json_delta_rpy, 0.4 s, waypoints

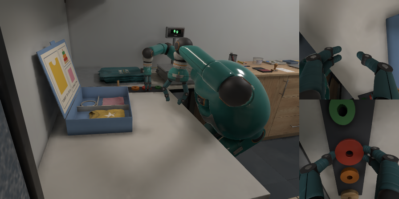R 409 -324 783, 0 1 -100, 7 100 1, 60, tips 0 -39 145, 12 38 146, -12 37 146. L 409 170 901, 9 1 -100, 88 -47 7, 35, tips 0 27 145, 12 -26 146, -12 -26 146. Base. Camera 732 903 1243, -25 -88 -40, -97 26 4

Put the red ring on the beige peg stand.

{"right": {"position": {"x": 0.7, "y": 0.7, "z": 7.0}, "grip": 0.36, "thumb": {"thumb_x": 0.0, "thumb_y": 13.7, "thumb_z": -2.1}, "index": {"index_x": 0.0, "index_y": -12.4, "index_z": -1.9}, "middle": {"middle_x": 0.0, "middle_y": -10.8, "middle_z": -1.8}}, "left": {"thumb": {"thumb_x": 0.0, "thumb_y": 1.0, "thumb_z": 0.3}, "index": {"index_x": 0.0, "index_y": 0.2, "index_z": 0.0}, "middle": {"middle_x": 0.0, "middle_y": -0.1, "middle_z": -0.1}}, "base": {"forward": -0.1, "left": 0.2, "turn_left": 0.0}}
